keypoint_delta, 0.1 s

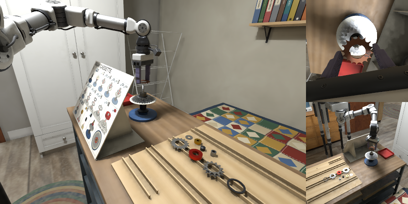R -42 180 729, 0 100 -1, -48 -1 -87, 68. Base. Camera 377, 1 38 93, 100 -3 0

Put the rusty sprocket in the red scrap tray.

R495495506495500492504500509 B500500500
